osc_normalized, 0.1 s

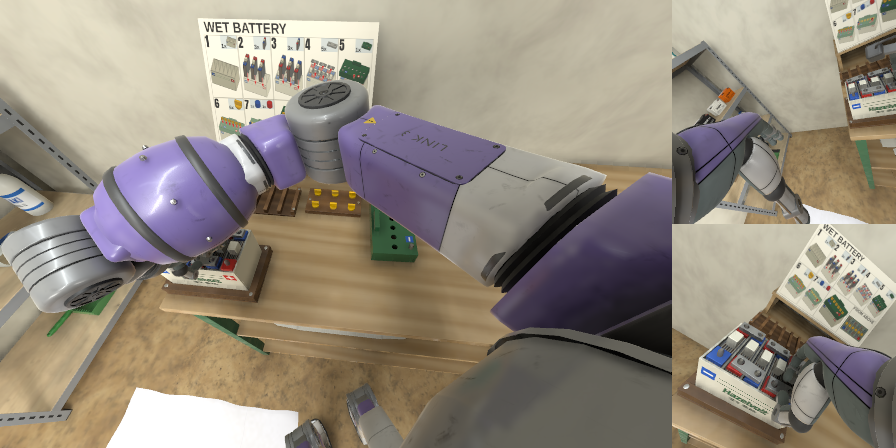R 418 89 978, 0 0 -100, 81 -59 0, 8, tips 18 30 107, 18 62 108, 7 45 63, -10 43 56. L 331 398 1095, 0 0 -100, -100 0 0, 96, tips 15 12 123, 21 -106 124, 4 -106 125, -13 -107 122. Base. Head -27 53. Camera 121 -34 1371, 53 -28 -80, -46 -89 0

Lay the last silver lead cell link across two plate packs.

[0.000, 0.000, 0.000, 0.000, 0.000, 0.000, 0.74, 0.000, -0.008, -0.003, -0.003, 0.013, -0.001, 0.000, -0.003, 0.019, 0.000, -0.004, 0.013, 0.000, 0.000, 0.000, 0.000, 0.000, 0.000, -1.00, 0.000, 0.000, 0.000, 0.000, 0.000, 0.000, 0.000, 0.000, 0.000, 0.000, 0.000, 0.000, 0.000, 0.000, 0.000, 0.000, 0.000]
